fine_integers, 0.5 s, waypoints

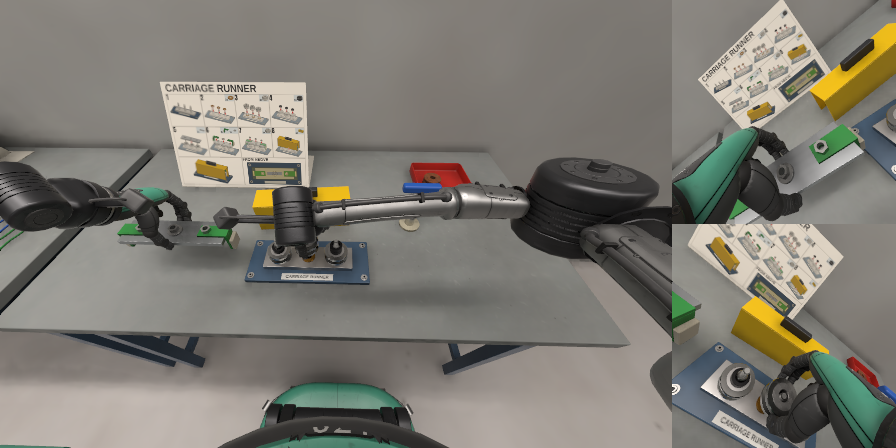R 429 76 886, -1 1 -100, 100 0 -1, 46, tips 15 15 125, 24 76 125, 6 76 125, -10 42 56, -22 42 51. L 427 347 921, 1 -1 -100, -100 -1 -1, 52, tips 15 -12 124, 23 -79 126, 6 -79 125, -10 -43 56, -22 -42 51. Base. Camera 139 2 1288, 65 2 -76, 2 -100 0
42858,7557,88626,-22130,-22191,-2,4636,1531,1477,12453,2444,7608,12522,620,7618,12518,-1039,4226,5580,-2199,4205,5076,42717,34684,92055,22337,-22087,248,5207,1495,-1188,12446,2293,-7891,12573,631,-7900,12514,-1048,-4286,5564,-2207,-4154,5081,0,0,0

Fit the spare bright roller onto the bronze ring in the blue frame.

42858,7557,85226,-22320,-22191,-79,3164,1809,3748,11957,2265,6455,12323,600,6544,12216,-966,4174,5598,-2094,4031,5219,42759,34613,92323,22339,-22091,246,3744,1634,-4189,11850,2160,-6302,12333,559,-6337,12040,-977,-4228,5602,-2167,-4150,5087,0,2,-11
